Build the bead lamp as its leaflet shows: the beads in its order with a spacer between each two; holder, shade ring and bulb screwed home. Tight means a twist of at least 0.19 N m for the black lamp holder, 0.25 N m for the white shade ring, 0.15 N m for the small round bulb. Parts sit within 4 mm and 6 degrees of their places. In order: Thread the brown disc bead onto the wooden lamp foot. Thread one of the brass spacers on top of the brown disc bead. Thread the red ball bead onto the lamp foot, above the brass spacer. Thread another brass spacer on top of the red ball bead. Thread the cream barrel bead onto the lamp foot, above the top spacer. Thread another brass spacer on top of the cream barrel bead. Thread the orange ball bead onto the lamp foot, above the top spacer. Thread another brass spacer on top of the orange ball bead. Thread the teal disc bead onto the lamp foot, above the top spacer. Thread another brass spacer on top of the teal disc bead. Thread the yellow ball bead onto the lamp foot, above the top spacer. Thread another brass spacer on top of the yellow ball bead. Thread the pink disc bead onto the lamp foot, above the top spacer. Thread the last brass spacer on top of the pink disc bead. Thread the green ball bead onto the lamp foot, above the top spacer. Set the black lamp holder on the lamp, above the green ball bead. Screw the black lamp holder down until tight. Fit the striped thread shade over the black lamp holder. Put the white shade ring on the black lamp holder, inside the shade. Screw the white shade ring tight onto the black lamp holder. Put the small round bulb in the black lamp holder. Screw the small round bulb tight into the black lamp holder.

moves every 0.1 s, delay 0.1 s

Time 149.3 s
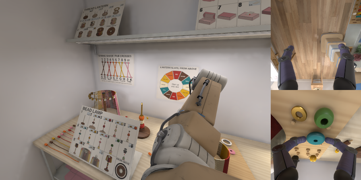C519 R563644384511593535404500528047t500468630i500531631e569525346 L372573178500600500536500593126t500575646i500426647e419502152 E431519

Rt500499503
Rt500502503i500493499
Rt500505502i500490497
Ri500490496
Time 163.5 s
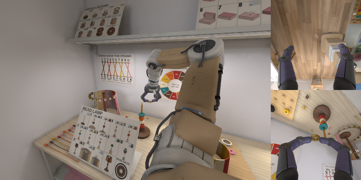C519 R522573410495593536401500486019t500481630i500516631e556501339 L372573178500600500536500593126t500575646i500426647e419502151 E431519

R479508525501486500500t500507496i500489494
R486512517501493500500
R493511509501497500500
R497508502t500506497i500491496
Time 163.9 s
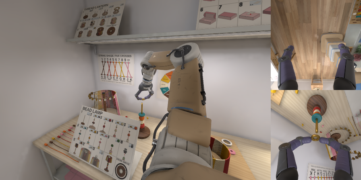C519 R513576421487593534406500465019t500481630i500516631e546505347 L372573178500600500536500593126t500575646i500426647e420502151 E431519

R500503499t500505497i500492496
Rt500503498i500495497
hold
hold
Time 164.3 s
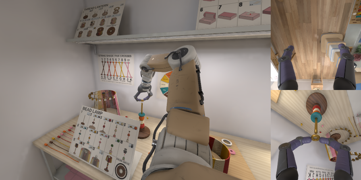C519 R512578422487593534407500464019t500481630i500516631e545506348 L372573178500600500536500593126t500575646i500426647e420502151 E431519

R500500498i500495498
R500502498
R501503498
R501504498
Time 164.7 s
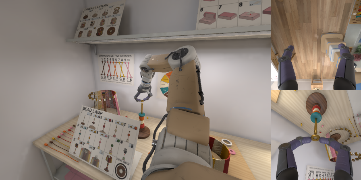C519 R511579422487593534407500464019t500480630i500516631e546507348 L372573178500600500536500593126t500575646i500426647e419502151 E431519

R501503498
R501503498
R501503498
R501504498
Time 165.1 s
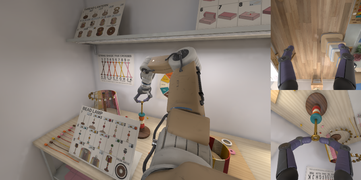C519 R511581422487593534407500464019t500481630i500516631e546508349 L372573178500600500536500593126t500575646i500426647e419502151 E431519

R501504499
R501504499
R501502499
hold
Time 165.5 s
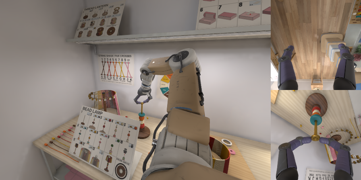C519 R511584422487593534407500464019t500481630i500517631e547509349 L372573178500600500536500593126t500575646i500426647e419502151 E431519

hold
R500507498
R500516498
R501525499
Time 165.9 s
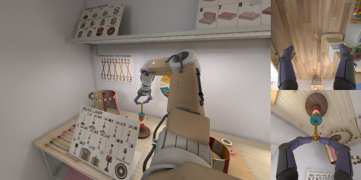C519 R511586422487593534407500464019t500481630i500517631e547510350 L372573178500600500536500593126t500575646i500426647e419502151 E431519

R501529499
R500531498
R500529498
R501520498
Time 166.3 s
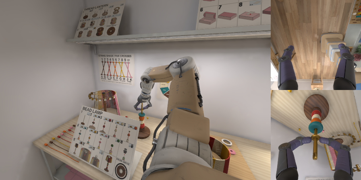C519 R511598422487593534407500464019t500481630i500517631e549516353 L372573178500600500536500593126t500575646i500426647e419502151 E431519

R501509498
R501502498
R501499498
hold
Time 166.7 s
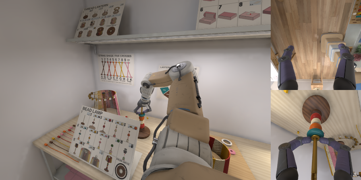C519 R511604422487593534407500464019t500481630i500516631e550520354 L372573178500600500536500593126t500575646i500426647e419502151 E431519

hold
hold
Rt500502499i500496498
Rt500501500i500499500
Rt500499500i500501500
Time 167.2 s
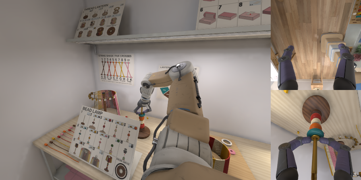C519 R511604422487593534407500464019t500480630i500516631e549520354 L372573178500600500536500593126t500575646i500426647e419502151 E431519

Rt500497500i500504500
Rt500494500i500506500
Rt500489501i500514500
Rt500490501i500513500
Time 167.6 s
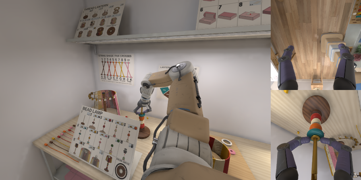C519 R511605422487593534407500464027t500476630i500520630e549520354 L372573178500600500536500593126t500575646i500426647e419502151 E431519

Rt500492501i500511500
R501497498t500498501i500504500
R503493492t500501500i500501500
R507488485t500502499i500499500
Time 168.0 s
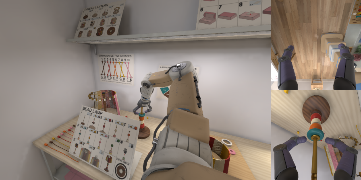C519 R511604422487593534407500464048t500467631i500532631e550520354 L372573178500600500536500593126t500575646i500426647e419502151 E431519

R517484476500503500500e516482483
R528484471500508500500i500499500e521480477
R538492476500513500500e522487479
R545502484500517500500
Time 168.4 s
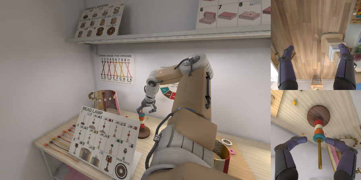C519 R518599414489593535405500469045t500469630i500531631e557513347 L372573178500600500536500593126t500575646i500426647e420502151 E431519

R548511494499519500500
R548517500499520500500
R545520506500520500500
R543523509500520500500
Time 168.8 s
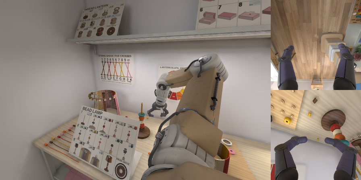C519 R540605411500593537400500500045t500469630i500531631e564513342 L372573178500600500536500593126t500575646i500426647e419502151 E431519

R541525512500519500500
R540526514500519499500
R539527514501520499500
R538527513501520499500
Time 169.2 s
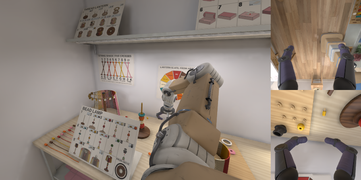C519 R558617417510593535404500528045t500469630i500531631e565521346 L372573178500600500536500593126t500575646i500426647e419502151 E431519

R538529511501519499500
R534529509501518500500
R527528507501515500500
R518524504501510499500
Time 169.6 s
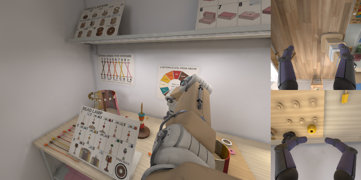C519 R574630422519593531416499554045t500469630i500531631e562532353 L372573178500600500536500593126t500575646i500426647e419502151 E431519

R511518501500505499500
R504511500500502500500
R501504499
hold
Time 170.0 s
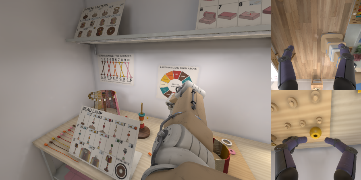C519 R578637423521593529420500559045t500469630i500531631e559540356 L372573178500600500536500593126t500575646i500426647e419502151 E431519

hold
hold
R501504499
R501509498
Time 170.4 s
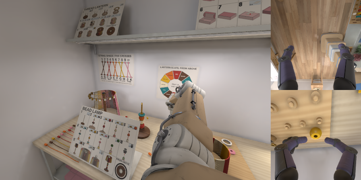C519 R578637423521593529420500559045t500469630i500531631e559540356 L372573178500600500536500593126t500575646i500426647e419502151 E431519

R501511498
R501510499
R500508499
R500506498
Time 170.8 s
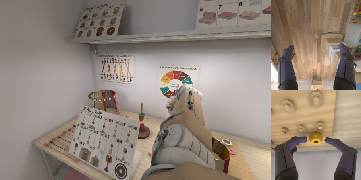C519 R578643423522593529420500559045t500469630i500531631e558543357 L372573178500600500536500593126t500575646i500426647e419502151 E431519

hold
R500499499
hold
hold
Rt500507500i500495500
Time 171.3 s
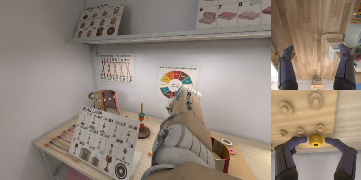C519 R578644423522593529420500559045t500469630i500531631e557544357 L372573178500600500536500593126t500575646i500426647e419502151 E431519

hold
Ri500495500
Rt500503500i500495500
Ri500495500
Rt500499499i500497499
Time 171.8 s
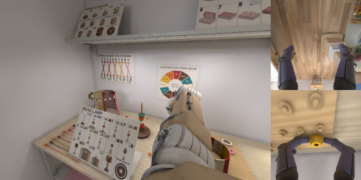C519 R578644423522593529419500559033t500476630i500526631e557544357 L372573178500600500536500593126t500575646i500426647e419502151 E431519

Rt500502497i500492496
Rt500506496i500487493
Rt500508496
Rt500509497i500487495
hold
